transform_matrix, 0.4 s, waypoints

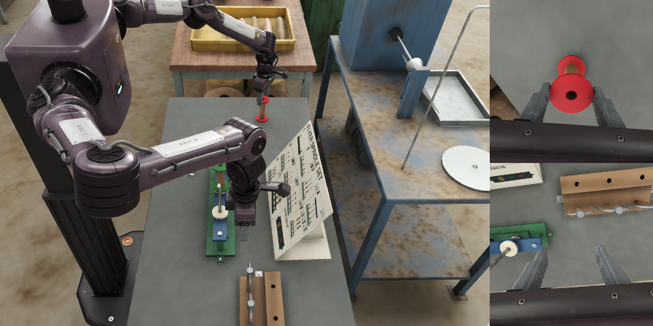R 451 -300 311, 0 0 -100, -1 -100 0, 62. L 554 490 107, 0 0 -100, -48 -88 0, 54. Base. Camera 424 -877 1124, 3 70 -72, 100 -3 2
right matrix: 1.000 -0.011 -0.003 0.451 -0.011 -1.000 0.002 -0.300 -0.003 -0.002 -1.000 0.311; gripper: 0.062
left matrix: 0.876 -0.483 -0.001 0.554 -0.483 -0.876 0.000 0.490 -0.001 0.001 -1.000 0.107; gripper: 0.054
base: 0.000 0.000 0.000

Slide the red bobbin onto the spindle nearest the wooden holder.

right matrix: 1.000 -0.011 -0.003 0.451 -0.011 -1.000 0.002 -0.301 -0.003 -0.002 -1.000 0.311
left matrix: 0.876 -0.483 -0.001 0.544 -0.483 -0.876 -0.001 0.383 0.000 0.001 -1.000 0.211; gripper: 0.050
